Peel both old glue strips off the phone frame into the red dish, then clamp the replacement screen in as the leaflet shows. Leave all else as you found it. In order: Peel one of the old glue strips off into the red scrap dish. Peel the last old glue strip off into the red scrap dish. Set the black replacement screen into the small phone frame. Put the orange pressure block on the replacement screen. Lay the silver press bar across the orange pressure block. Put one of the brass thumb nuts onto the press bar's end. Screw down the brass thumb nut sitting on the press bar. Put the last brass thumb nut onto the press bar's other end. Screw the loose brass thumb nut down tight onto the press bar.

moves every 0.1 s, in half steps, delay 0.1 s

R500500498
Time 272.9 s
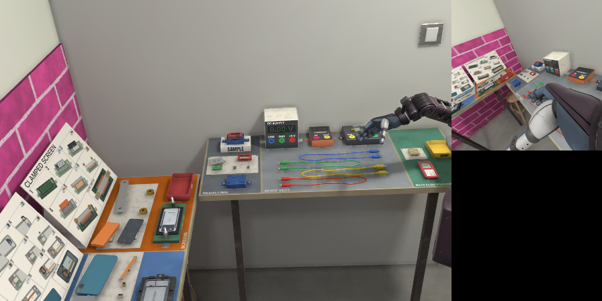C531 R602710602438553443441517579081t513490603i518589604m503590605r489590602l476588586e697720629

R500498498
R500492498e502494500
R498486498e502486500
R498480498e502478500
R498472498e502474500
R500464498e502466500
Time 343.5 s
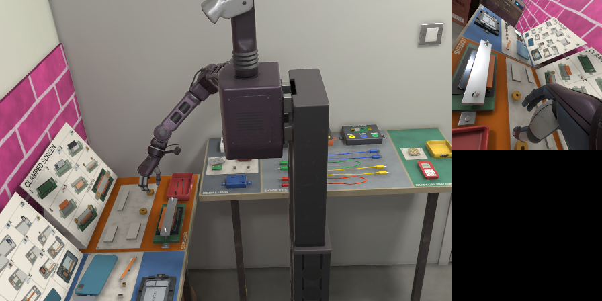C531 R410751614500600501435501424037t513514605i520564605m505564605r492534555l482533550e472666649

R476524541500470500500
R480532535500480500500
R485536527500490500500
R493530516
R498518506
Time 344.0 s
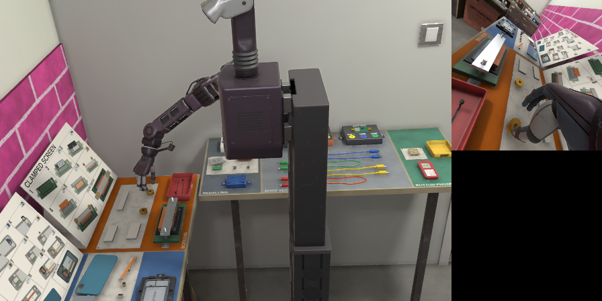C531 R404758623500600500453500412037t513514605i520564605m505564605r492534555l482533550e466675642

R500508500
hold
hold
hold
hold
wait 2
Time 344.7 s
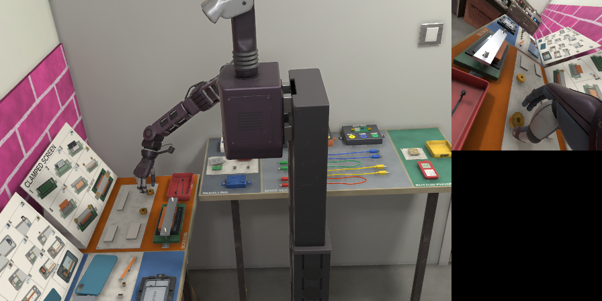C531 R404760624500600500453500412037t513514605i520564605m506564605r492534555l482533550e465677639

R502498498
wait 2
R502504498
R502512498
R502516498
R502518498
R502514500
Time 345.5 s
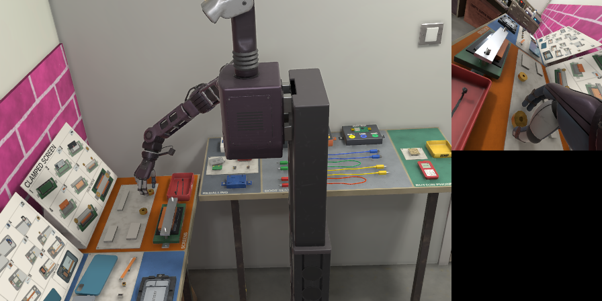C531 R404763624500600500453500412037t513514605i520564605m505564605r492534555l482533550e465679638

R502510498
R502504498
hold
hold
Rt500505500i500495500m500495500
hold
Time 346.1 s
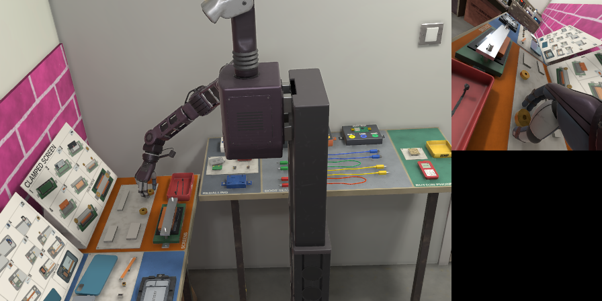C531 R404765624500600500453500412037t513515605i520564605m505564605r492534555l482533550e464681636

Rt500505500i500495500m500495500
Rt500505500i500494500m500495500
Rt500505500i500494500m500495500
Rt500500499i500494500m500497500
Rt500504499i500498499m500498499
